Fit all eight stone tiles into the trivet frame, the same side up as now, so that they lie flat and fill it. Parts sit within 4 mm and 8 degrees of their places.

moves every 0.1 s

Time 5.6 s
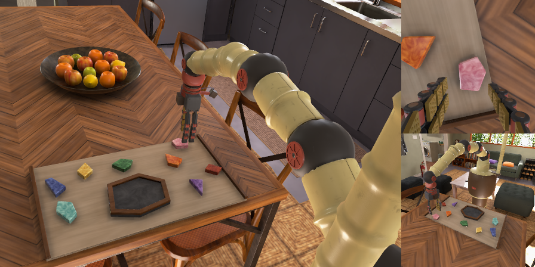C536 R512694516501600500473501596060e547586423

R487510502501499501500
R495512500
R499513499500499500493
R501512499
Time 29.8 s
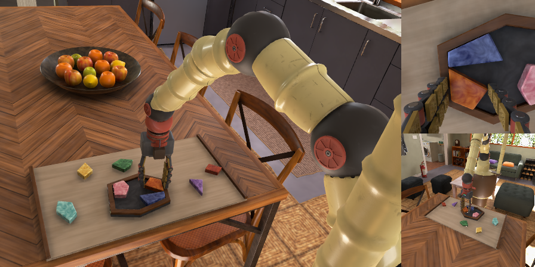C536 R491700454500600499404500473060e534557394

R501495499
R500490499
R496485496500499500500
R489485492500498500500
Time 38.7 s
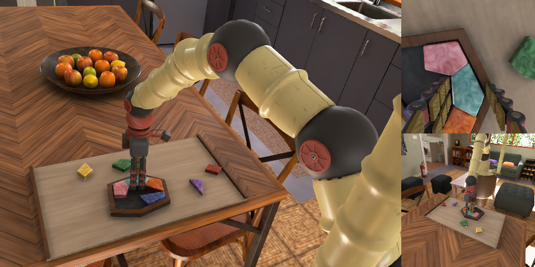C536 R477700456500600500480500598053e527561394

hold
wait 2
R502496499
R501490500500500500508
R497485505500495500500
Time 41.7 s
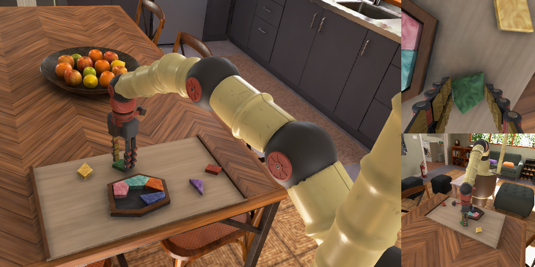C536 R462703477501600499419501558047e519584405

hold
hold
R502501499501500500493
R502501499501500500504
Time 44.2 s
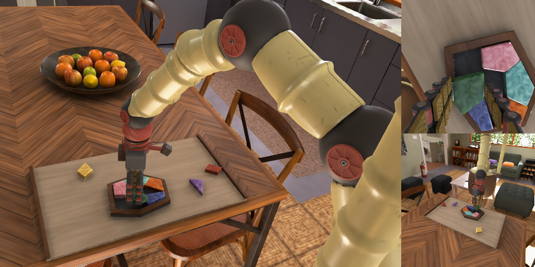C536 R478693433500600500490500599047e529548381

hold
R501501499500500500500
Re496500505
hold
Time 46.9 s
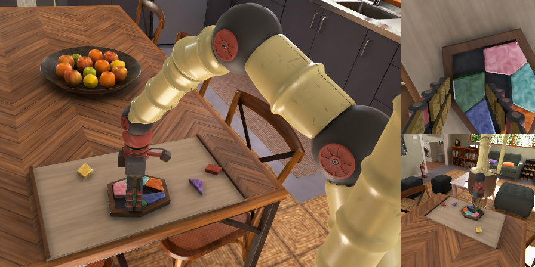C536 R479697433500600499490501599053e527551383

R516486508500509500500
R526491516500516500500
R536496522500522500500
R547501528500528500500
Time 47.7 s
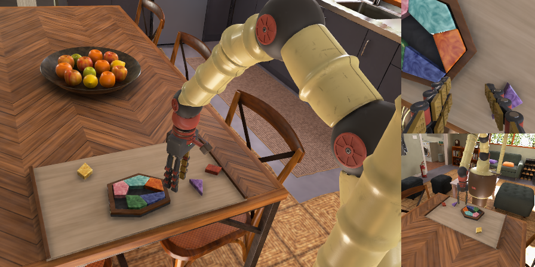C536 R511693453500600499556501583050e546547392

R545500526500528499500
R534500520500521499500
R523501514501514500500
R512503506501507500500
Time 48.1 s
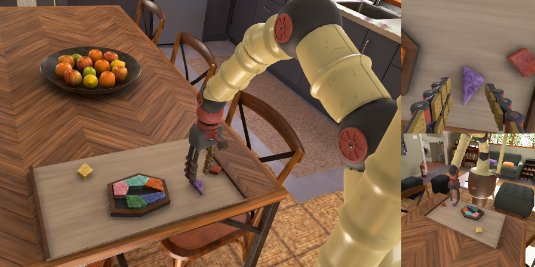C536 R526694463499600499580501560050e554548397

R505505501
hold
hold
R501501500
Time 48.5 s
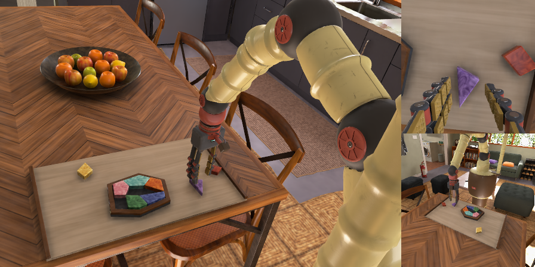C536 R527695463500600499581501558050e554548398

hold
hold
R501503499
R501507499500500500493
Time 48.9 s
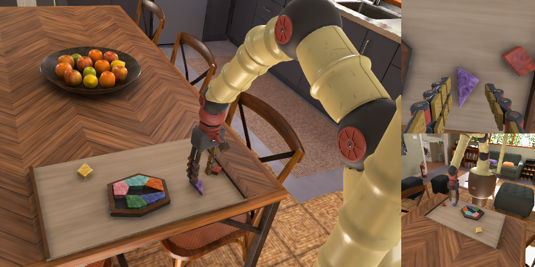C536 R527695463500600499581501559050e554549398

R501513499
R501517499
R501515499
R501510499
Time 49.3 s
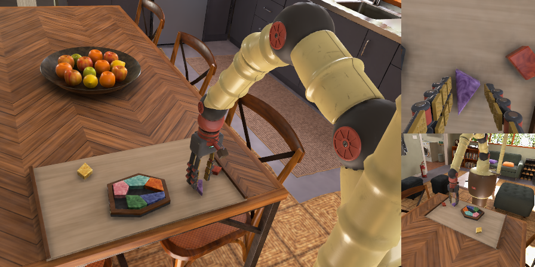C536 R527701463500600499581501559046e553553401

R501504499
R501501499
hold
R501500500500500500488
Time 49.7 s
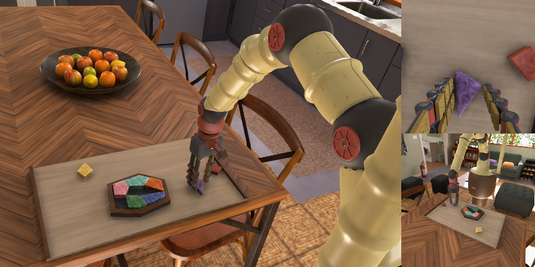C536 R527702463500600499581501559043e553553401

hold
hold
hold
hold
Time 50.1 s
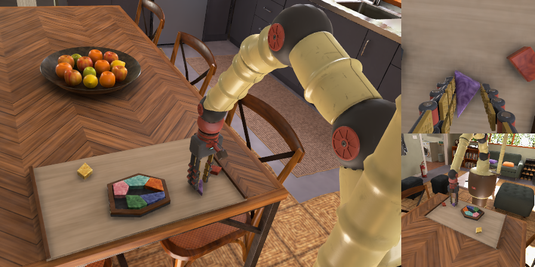C536 R527702463500600499581500559037e553553401

hold
hold
R501501499500500500493
R501501499500500500504
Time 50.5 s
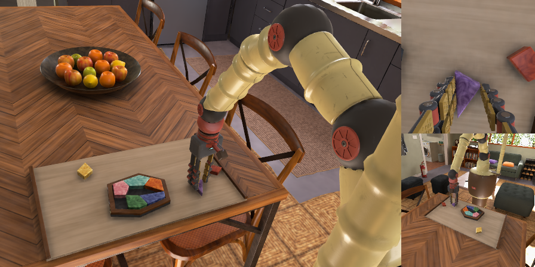C536 R527702463500600499581500559036e553553401

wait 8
R501496499
R501490499
R498481499500498500500
R495476497500495500500
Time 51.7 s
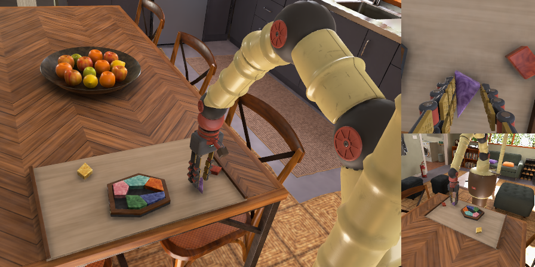C536 R527698463500600499580500559036e553551399

R486478494500487500500
R477485489500478500500
R465494485500467500500
R457498482500459500500
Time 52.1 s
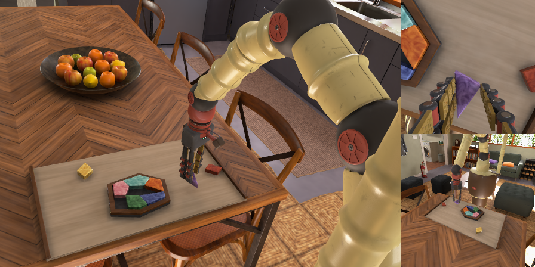C536 R517691459501600499558500582036e549547394

R452500480500455500500
R451499480500454501500
R455500481500457501500
R462501483500463501500
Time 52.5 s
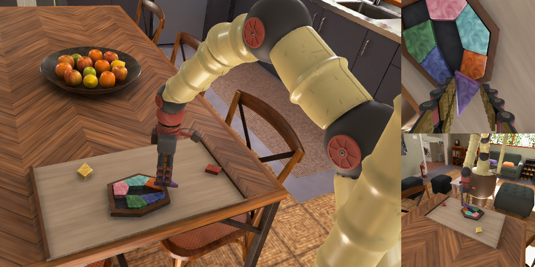C536 R496691451501600500496500600036e538548390

R472502487499472501500
R481503491499481501500
R491506495500490501500
R498507498
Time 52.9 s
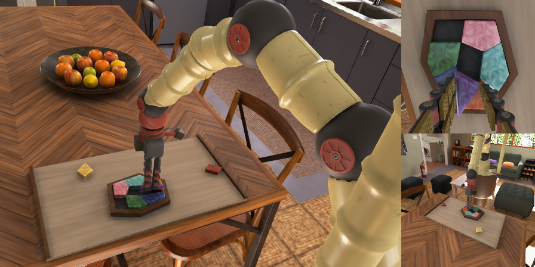C536 R487693447501600499465501594036e533551388

R501505499
hold
hold
hold
R501501500
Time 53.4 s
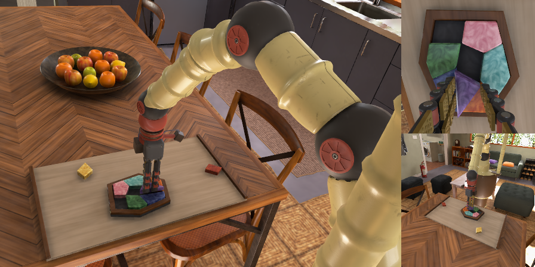C536 R487694447500600499465501594036e533551389

R501502500
R501503500500499500500
R501504500
R501505500
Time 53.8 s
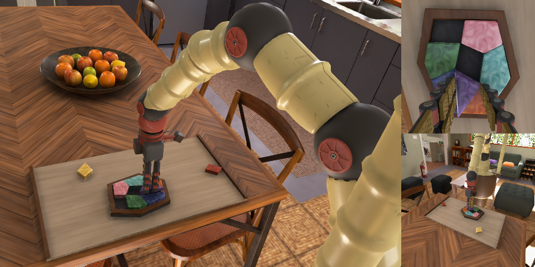C536 R487696447501600499464501593036e533552389

R501505499
R501505499
R501505499
R501504499500500500510
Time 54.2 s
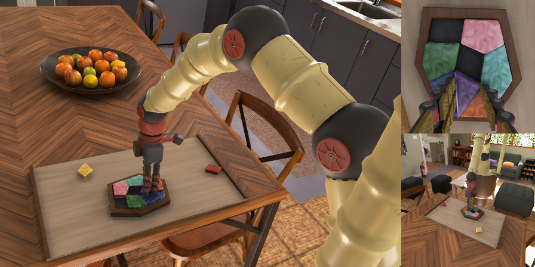C536 R487698447501600499465501593036e532553390

R502502499500500500507
hold
hold
hold
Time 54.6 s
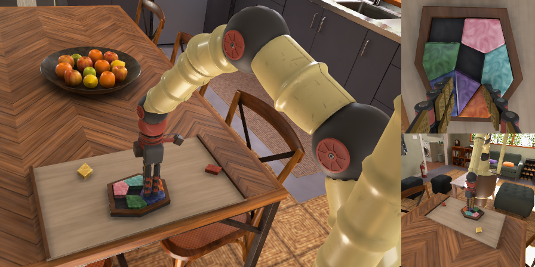C536 R487698447501600499465501593043e532554390

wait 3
R502496500
R504492502500501500503
R510489506500504500500
R518491510500506500500
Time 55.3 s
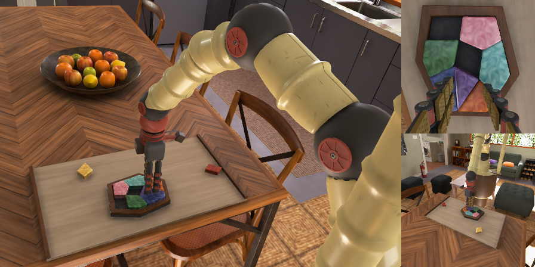C536 R488695448501600499467501594043e534552390

R528494517500509501500
R536498523500512500500
R543500529500514500500
R547501531500515500500
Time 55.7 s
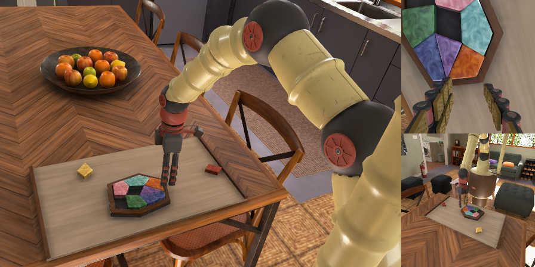C536 R502694458500600499483501598046e542551395

R549500532500516500500
R549500531500516499500
R549500531501516499500
R547501530501516499500
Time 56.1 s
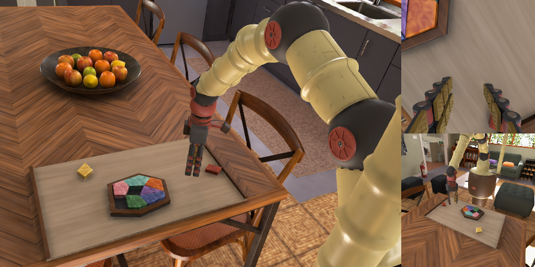C536 R523694472500600499507501600046e552553402

R542500527501514500500
R536500523500511500500
R526500517500508499500
R517501510501506499500
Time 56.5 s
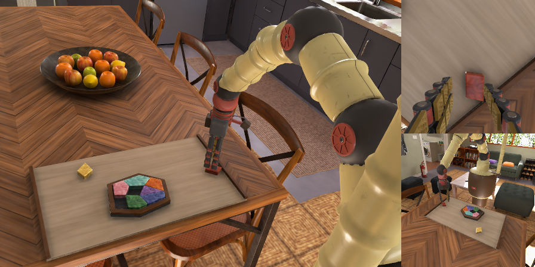C536 R538694482500600498524502597046e560555407

R508503504
R503505500
hold
R500502500500500500500
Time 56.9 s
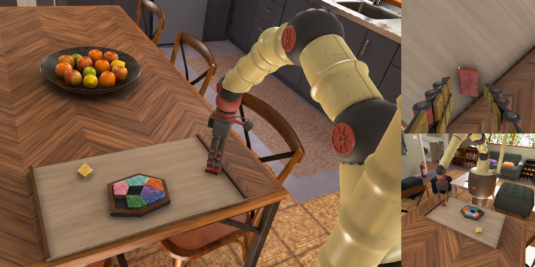C536 R540695483500600499526501596046e561556408

hold
hold
R501504498
R501507498500500500492
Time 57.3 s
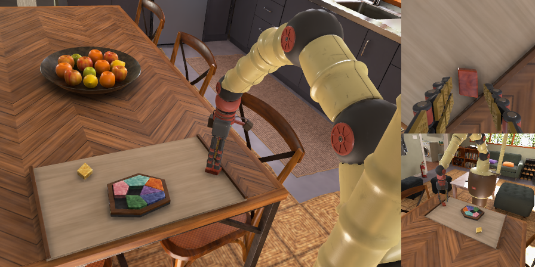C536 R540695483500600499526501596046e561556408

R501513499
R501516500
R501515499
R501510499
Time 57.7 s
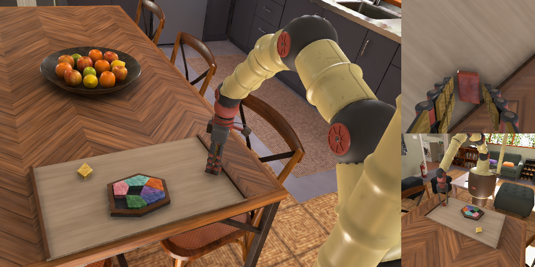C536 R540701483500600499526501596039e560560410

hold
hold
R501500500501500500489
hold
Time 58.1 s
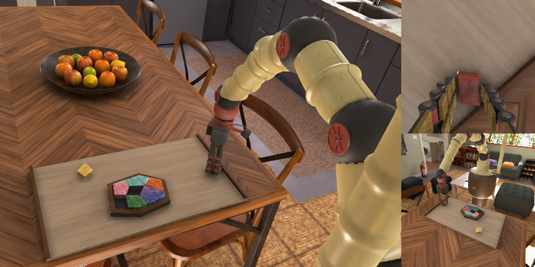C536 R540702483500600499526501596035e560561410

hold
hold
hold
R501501499500500501493
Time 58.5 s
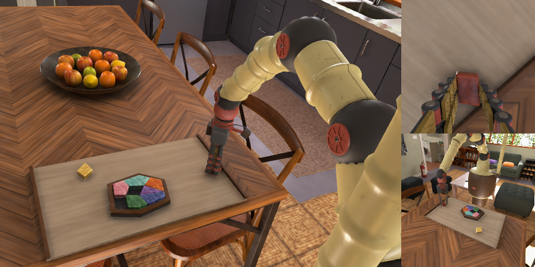C536 R540702483501600499526500596032e560561410

R501501499500500501504
hold
hold
hold
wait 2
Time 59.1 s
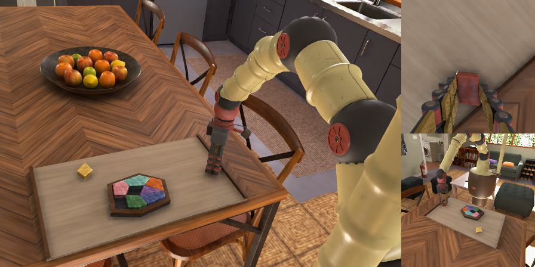C536 R540702483500600500526500596032e560560410

R500496499
R500490499
R499481498500501500500
R496476495500502500500
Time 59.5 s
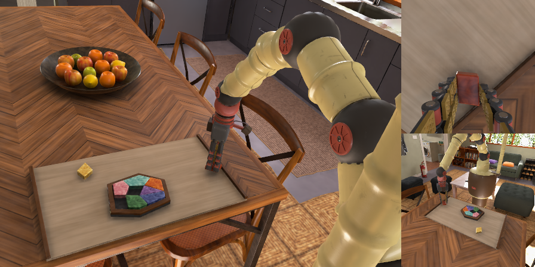C536 R539697483500600499527501596032e561558409

R487477490500506500500
R477484483499510500500
R466493475499514500500
R458498469500517500500
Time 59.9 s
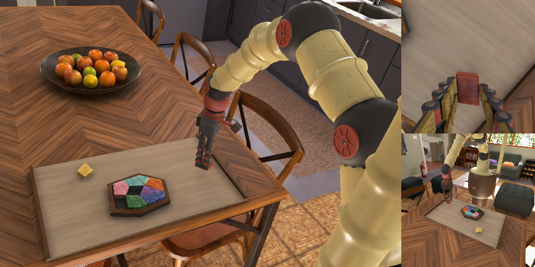C536 R528691475500600499543501590032e556552403

R453500465500519500500
R451500463499520500500
R451500463499520501500
R451501463500520501500
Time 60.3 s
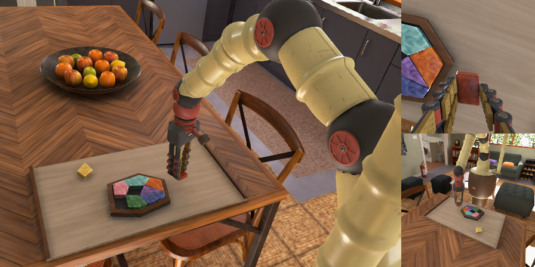C536 R506691459501600499567500574032e545549395

R451501463500520501500
R451500464499520501500
R451499464499520501500
R452499464500520501500
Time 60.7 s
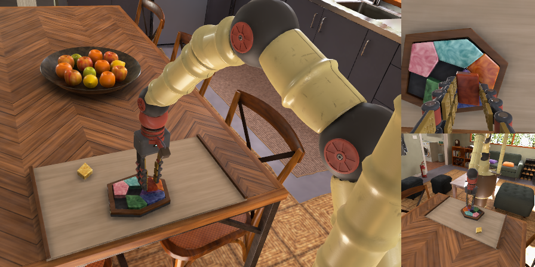C536 R485691444501600500586499551032e534549387

R456500467500519501500
R462500471500516501500
R472501479499512501500
R482503486499508501500
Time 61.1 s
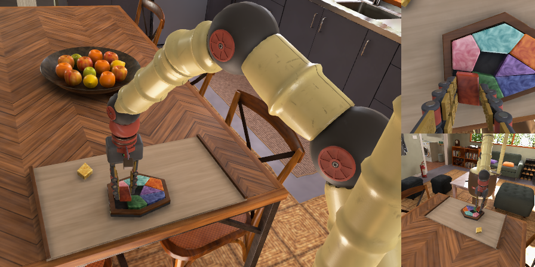C536 R470691433501600500595499531032e525550381

R492507493
R498508497500501501500
R501505499
Re495501505
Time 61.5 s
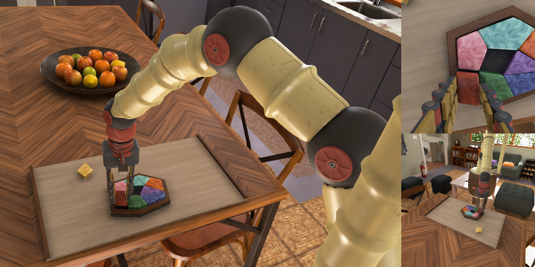C536 R468694432500600499596500529032e523552381

hold
hold
hold
R501501500
R501503500
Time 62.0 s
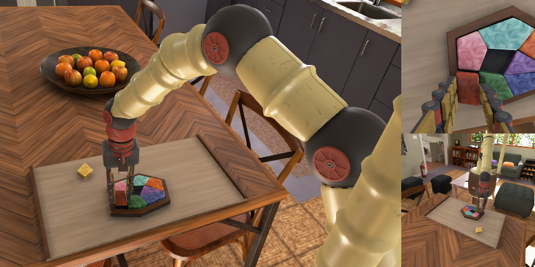C536 R468694432500600499596500529032e523552381

R501505500
R501505500
R502504499
R502504499
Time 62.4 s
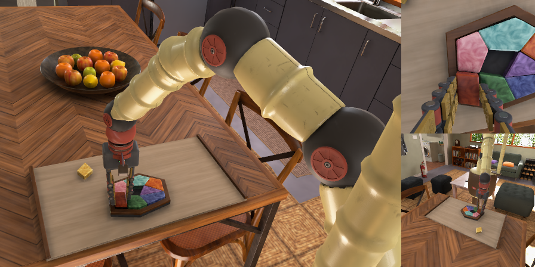C536 R468696432501600499596500529032e523553382

R501505499
R501505500500500500510
R501503499500500500507
R501501499
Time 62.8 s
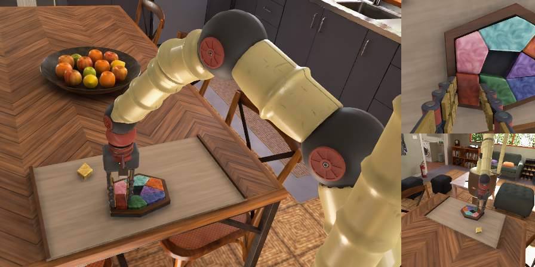C536 R469698432501600499596500529033e522554382

R501500499
hold
hold
hold
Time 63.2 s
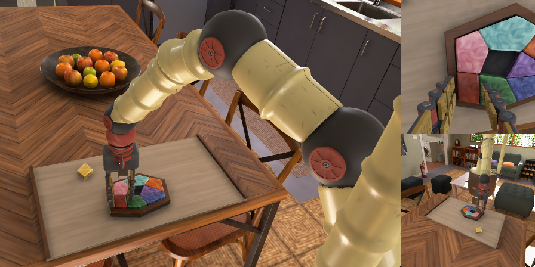C536 R469698432501600499596500529039e522554382

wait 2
R500495500
R498491502500502500516
R491489509500505500500
R483491516500509500500
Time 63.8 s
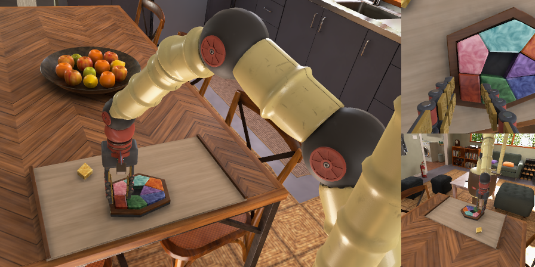C536 R467695434501600499597500526039e522554382

R473495527500515500500
R465499534500520500500
R459500540500522500500
R456500541501523501500
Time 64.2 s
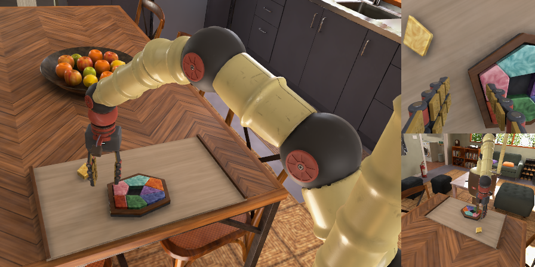C536 R452693448502600498600498500055e515566389

R459500538501522501500
R465500533501519501500
R474500525501514501500
R483500517501510501500
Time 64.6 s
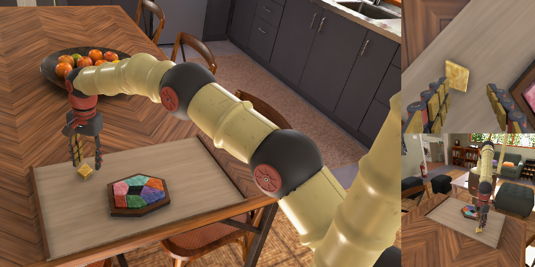C536 R436694463502600498596498472055e507586396

R492503508
R498505502501502501500
R501504499
hold
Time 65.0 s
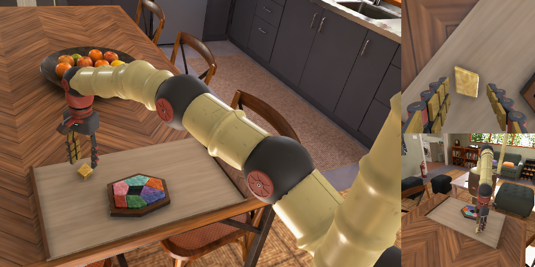C536 R434695465501600499594498467055e506591397

hold
R502504499
R501508499500500501492
R501514499500499500500
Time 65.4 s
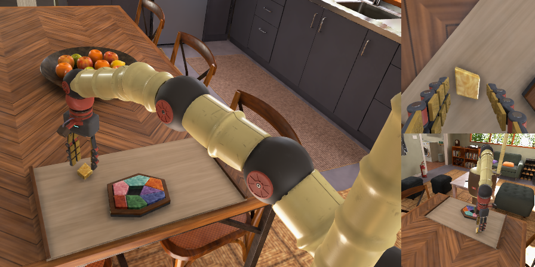C536 R434697465500600499595499467055e506592397

R501516499
R502514498
R502509498
R502504499
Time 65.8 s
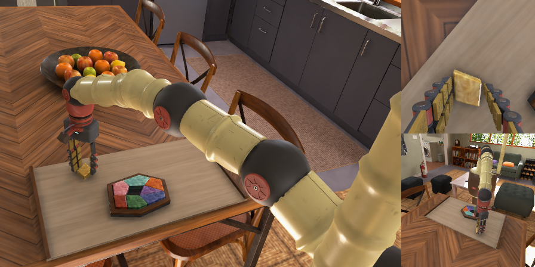C536 R434702465501600499595499468047e505596398

hold
hold
R502500499501500501488
hold
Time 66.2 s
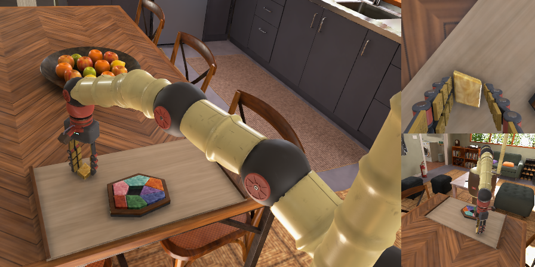C536 R434703465500600500595499468047e505596398

R501499498500500500500
hold
R501500499
hold
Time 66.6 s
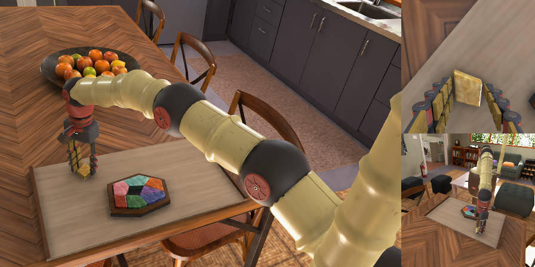C536 R434703465501600499595499468047e505596398

hold
hold
hold
hold
